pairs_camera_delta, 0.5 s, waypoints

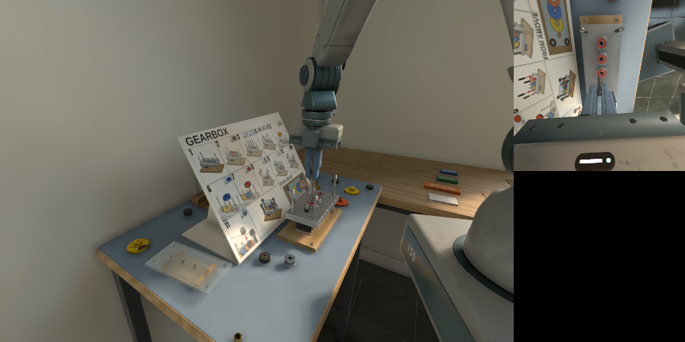R 136 5 586, 1 93 37, 86 18 -47, 6. Base. Camera 1231, -1 -93 -37

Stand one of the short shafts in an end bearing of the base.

position x=+5 y=+19 z=+5 rotation rx=+0.0 ry=+3.9 rz=+1.1 grip=-6
